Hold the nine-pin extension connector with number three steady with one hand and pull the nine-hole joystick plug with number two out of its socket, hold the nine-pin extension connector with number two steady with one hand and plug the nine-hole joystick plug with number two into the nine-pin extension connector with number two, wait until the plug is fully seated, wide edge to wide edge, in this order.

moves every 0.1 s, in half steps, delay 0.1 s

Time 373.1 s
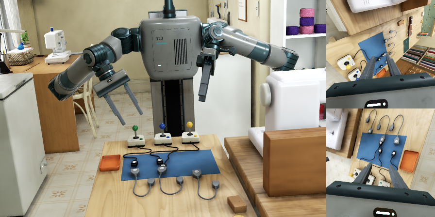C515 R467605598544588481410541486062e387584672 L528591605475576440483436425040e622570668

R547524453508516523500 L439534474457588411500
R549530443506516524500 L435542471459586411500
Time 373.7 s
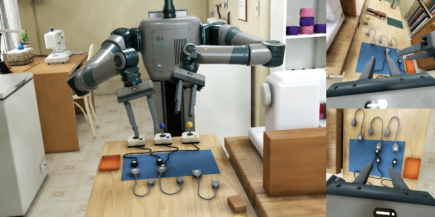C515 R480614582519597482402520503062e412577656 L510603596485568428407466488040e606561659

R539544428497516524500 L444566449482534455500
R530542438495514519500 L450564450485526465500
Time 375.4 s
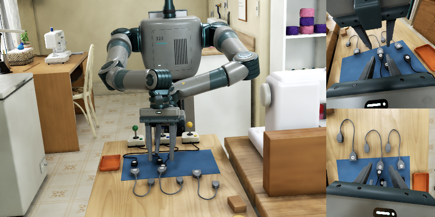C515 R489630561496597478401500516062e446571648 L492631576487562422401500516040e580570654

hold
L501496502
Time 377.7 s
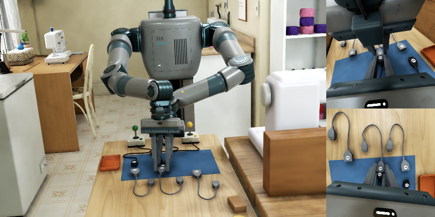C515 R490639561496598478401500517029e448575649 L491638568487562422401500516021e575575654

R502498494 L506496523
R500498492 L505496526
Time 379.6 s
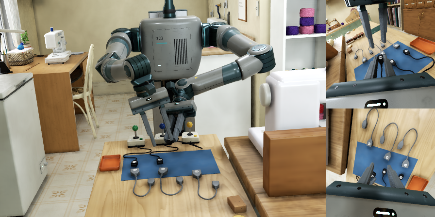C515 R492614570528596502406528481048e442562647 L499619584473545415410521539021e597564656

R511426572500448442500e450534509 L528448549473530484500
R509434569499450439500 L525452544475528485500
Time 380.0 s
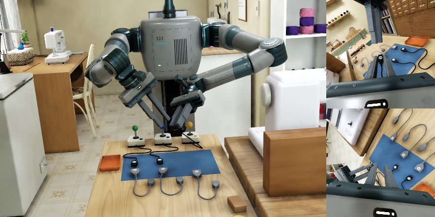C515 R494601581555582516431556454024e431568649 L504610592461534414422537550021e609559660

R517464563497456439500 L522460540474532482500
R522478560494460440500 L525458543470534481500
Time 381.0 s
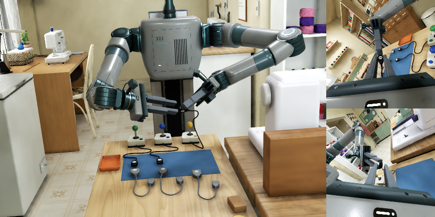C515 R505596601587530540509569428024e429591656 L511598604438519424451566557021e630552671

hold
R507500506498500499500
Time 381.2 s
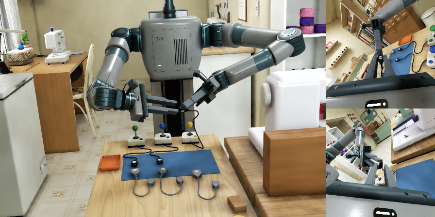C515 R505596601587530540509569428024e429591656 L511598604438519424451566557021e630552671

R514504510
R519506514
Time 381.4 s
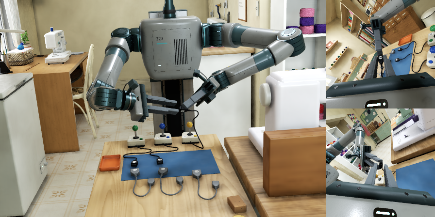C515 R506596601587530540509569428024e429591656 L511598604438519424451566557021e630552671

R517504513
R512502510
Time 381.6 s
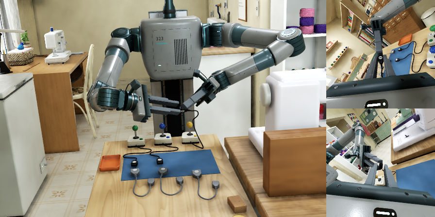C515 R508597602587530540510568428024e429592657 L511598604438519424451566557021e630552671

hold
hold
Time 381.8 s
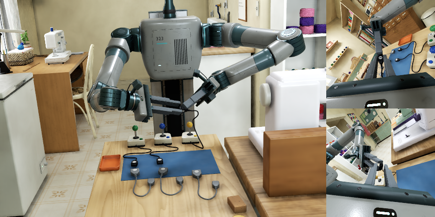C515 R509597603587530540509568428024e429593657 L511598604438519424451566557021e630552671

hold
R499498502501500498476
hold
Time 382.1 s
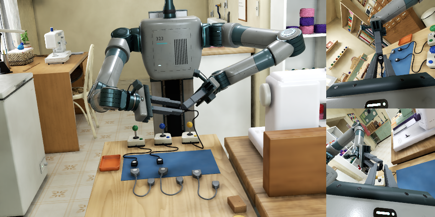C515 R509597603587530540509568428024e429593657 L511598604438519424451566557021e629552671

hold
hold
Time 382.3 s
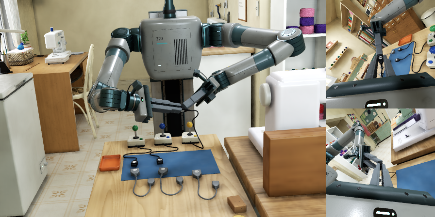C515 R509598603587529540510568428007e430594657 L511598605437519424451566557021e630552671

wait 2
L499498502500500500519
hold
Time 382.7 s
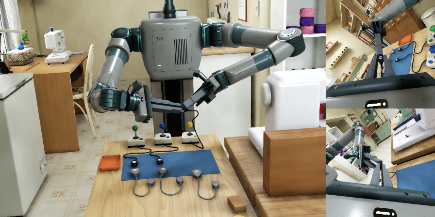C515 R509597603587529540510568428007e430594657 L511598605437519424451566557021e630552671

hold
hold
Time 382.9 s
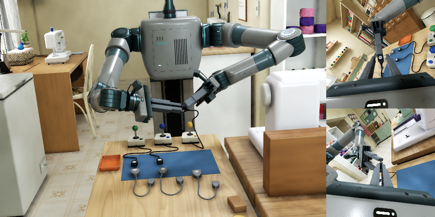C515 R509597603587529540510568428007e430594657 L511598604437519424451566557040e630552671

R499498504514504508500
R499498504544514521500 L499498502498502501500
R499498502572524533500 L499498502497506503500
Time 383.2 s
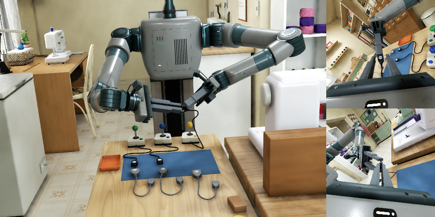C515 R509597603587529540509570429007e430593657 L511598604437519424451566557040e630552671

R499500502590532542500 L499498502494508507500
R499498502597534546500 L499496502493508509500
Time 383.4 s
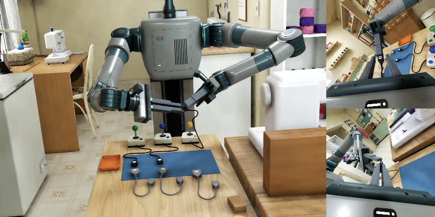C515 R509597603587529540498583444007e429593657 L511598605436518425452567557040e630553672

R499498504601534547500 L499496502493508509500
R499498504603534546500 L499496504491510508500
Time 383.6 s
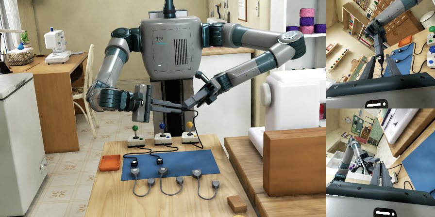C515 R509598603587530540481594471007e428592657 L511598604434515426451566557040e632556673

R499500504605536547500 L499498504491510508500
R499500504605536549500 L499498502491510508500
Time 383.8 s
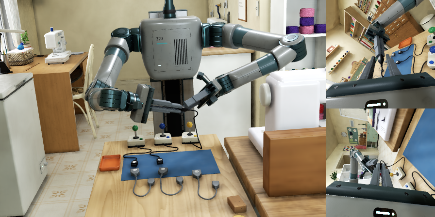C515 R509598603587529540466594504007e427591657 L511598604432512428451566557040e633559674

R499498504603534548500e501490496 L499498502493510509500
R499498504603534548500 L499498502493510509500
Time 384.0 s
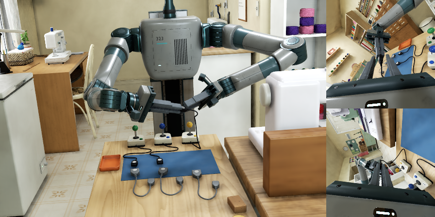C515 R509598603587529540456582537007e426591657 L511598605429508430451567557040e634563676

R499498504603534548500 L499496504493508509500
R499498504605536549500 L499498504494508507500
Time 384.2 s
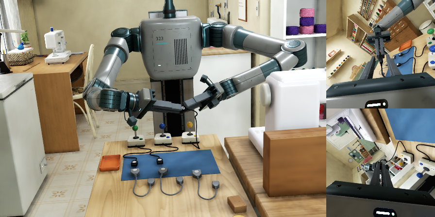C515 R509598603587529540451559564007e426590657 L511598604427505432451566557040e635566677

R497498503605536549500 L499498504495506505500
R497498503603536548500
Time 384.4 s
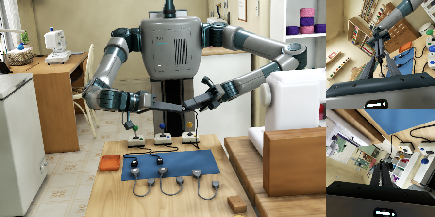C515 R509598603587529540452529583007e424589657 L511598605426502433451566557040e636569679

R497498503603534546500 L499496502497502503500
R498498506599534545500 L499498502
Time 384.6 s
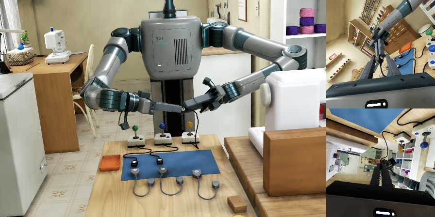C515 R509598603587529540460494592007e423589657 L511598605424501434451567557040e636571680

R499498504594532543500
R499496504574524533500
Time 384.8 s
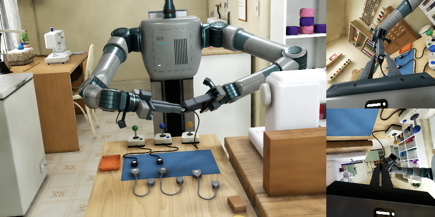C515 R509598603587529540473461588007e422588657 L511598605424500435451566557040e637572680

R499496504543514518500
L499496502500500500460
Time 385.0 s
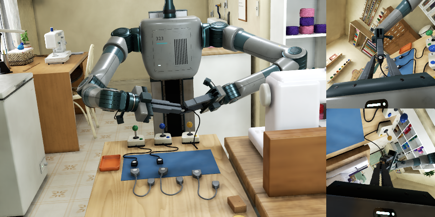C515 R508598603587529540486438577007e420586656 L511598605424500435451566557040e637573680

hold
hold
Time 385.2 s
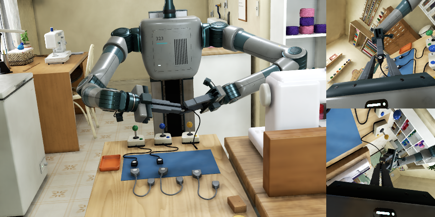C515 R508598603587529540490432572007e420586657 L511598605424500435451566557035e637573680

R499496502500500500500 L499498504
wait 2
R496496501500500500523
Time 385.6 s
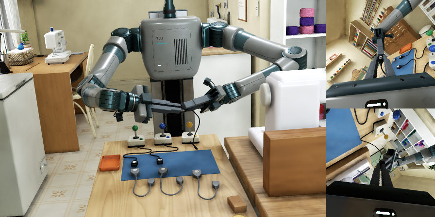C515 R508598603587529540490432572007e420586656 L511598605424500435451566557021e637572680

R490494499
R479492494
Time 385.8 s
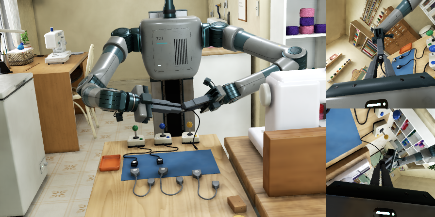C515 R508598603587529540490432572019e420586656 L511598605424500435451566557021e637573680

R473490486496500501500 L500498500
R475492470477496506500 L500500492507492504500
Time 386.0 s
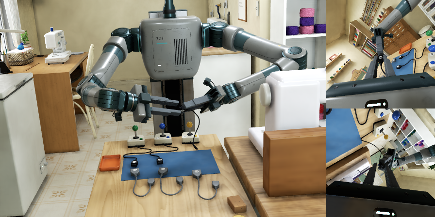C515 R507597603587529540490432572030e420585656 L511598605424500435451566557021e637573680

R483496456457492511500 L503506482514482508500
R492498441436486519500 L506512473525472513500
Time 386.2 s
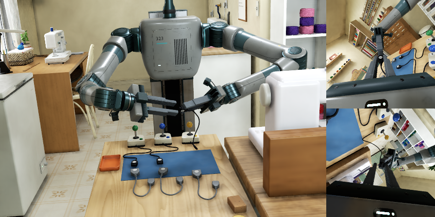C515 R504597600587531539490434575030e420583655 L511598604425500434450565557021e636573680

R496500432424480524500 L510518463531464517500
R502502428418472531500 L510522459536458521500
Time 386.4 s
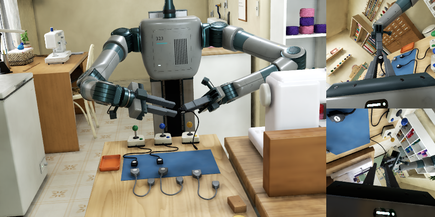C515 R504597595584541536489448585030e423577653 L511599602430502429444560557021e635572678

R510506428420466533526 L510526457536456521500
R519516426419458535500 L510528457536458519500e444502461
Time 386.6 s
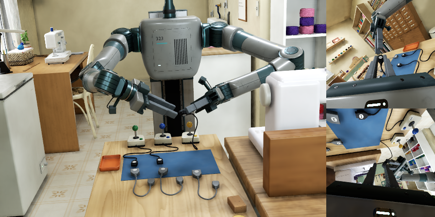C515 R504597589577556530486468594030e427569650 L512601598438505421433550555021e631572675

R525524426417452537500 L512532458534460518500e444502463
R529530427414448538500 L513534456534458518500
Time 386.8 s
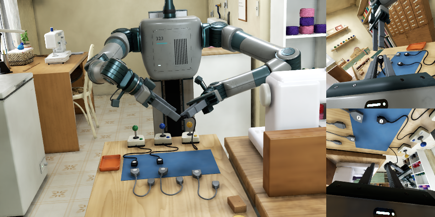C515 R505598582568570524477489597056e435561648 L513603594448511415424540551021e627572672

R529534427414446538500 L511540455536458519500
R528540431418442541500 L508544457534458518500
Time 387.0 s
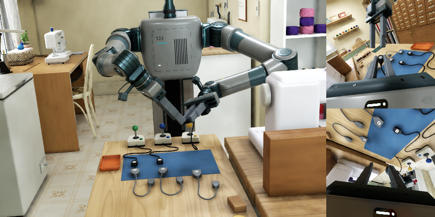C515 R508601575556581515462510592056e443555647 L514606590458517411416530545021e622572669

R525546432423436545500 L508546459532462518500
R526552439428432550500 L509544461527466514500
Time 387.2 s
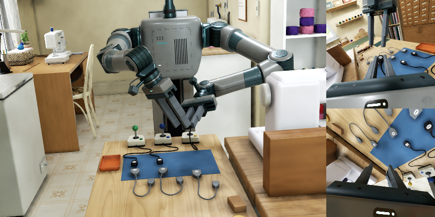C515 R510604569545589502445526579056e447553646 L515610586468525409409520537021e617573666

R527556443433432554500 L510542463523472513500
R524560451439436553500 L510544465520476512500
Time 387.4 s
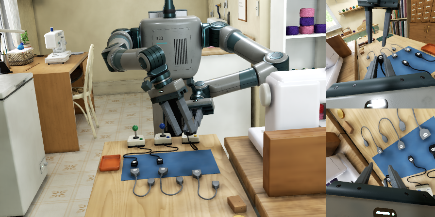C515 R512609563532594490426532559056e452552647 L516614582477532408405513528021e612575664

R521560456448442550500 L508546465518480511500
R519562464456450544500 L507546467514482508500
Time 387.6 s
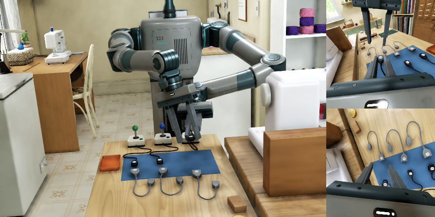C515 R514614558520595477411528537056e456553647 L517618579483537409403508522021e608576663

R515562469464456540500 L506544471513484506500
R513554477471464535500 L505536476511488505500
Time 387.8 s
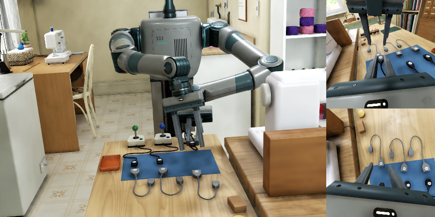C515 R516619554511594467403518519056e460556647 L517623575487541410401504516021e605578662

R509542482477472529500 L505528481509490505500
R507524491487482517500 L503516488
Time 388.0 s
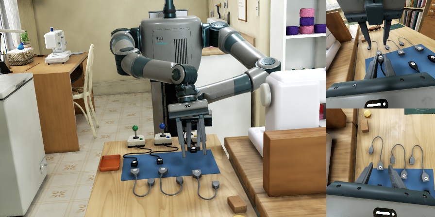C515 R517625552505591459401508506056e462558648 L518627573490544411401502512021e603580662

hold
R498500501498498501500
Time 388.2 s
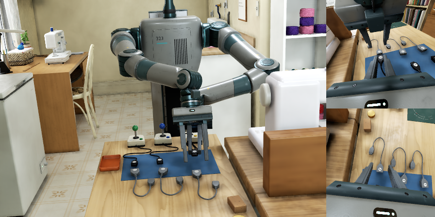C515 R518628550502589455400501499056e465560648 L519629571491546412400500510021e602580662

hold
hold
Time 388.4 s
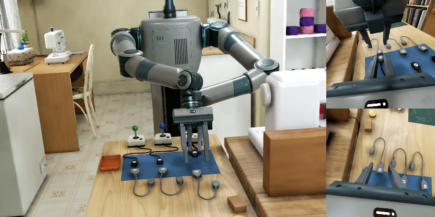C515 R518628550501589454400500498056e465560648 L518629571491546412400500510021e602580662

R499498504
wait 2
R496498505
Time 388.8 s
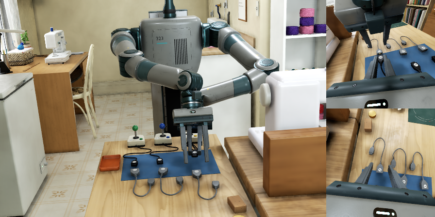C515 R518628550501589454400500498056e465560648 L518629571491546412400500510021e602580662

hold
hold
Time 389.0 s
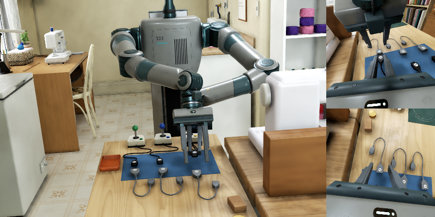C515 R518628550501589454400500498056e465560648 L518629571491546412400500510021e602580662

hold
hold
R498506506502498501492
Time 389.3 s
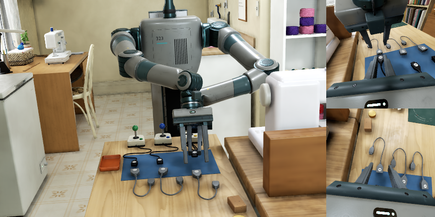C515 R518628550501589454400500498056e464560648 L518629571491546412400500510021e602580662

R499516510504498501500
R499526512506498500500
